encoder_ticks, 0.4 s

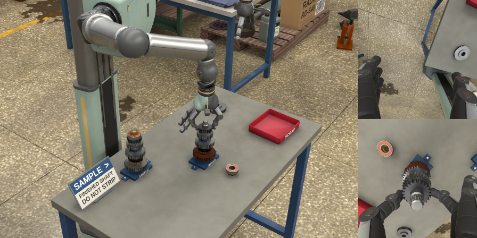R joints 108 39 -118 104 -71 10 -57, 525 -223 984, 0 0 -100, -87 -50 0, 45, tips 0 -33 144, 23 89 140, 0 30 146, -23 90 140. L joints 141 63 -136 113 -84 20 -139, 453 402 1106, -1 0 -100, 0 -100 0, 126, tips 0 76 145, 23 -74 147, 0 -74 147, -23 -74 147. Torso joints 792. Base. Camera 1087 -1655 2048, -35 75 -56, 91 43 0
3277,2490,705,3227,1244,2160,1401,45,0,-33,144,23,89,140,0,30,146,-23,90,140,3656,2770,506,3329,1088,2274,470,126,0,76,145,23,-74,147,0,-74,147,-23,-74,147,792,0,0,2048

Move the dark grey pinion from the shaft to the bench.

3334,2493,711,3240,1214,2207,1406,30,0,-7,136,23,90,140,0,-9,130,-23,89,140,3658,2770,506,3329,1086,2275,470,126,0,76,145,23,-74,147,0,-74,147,-23,-74,147,791,0,0,2048
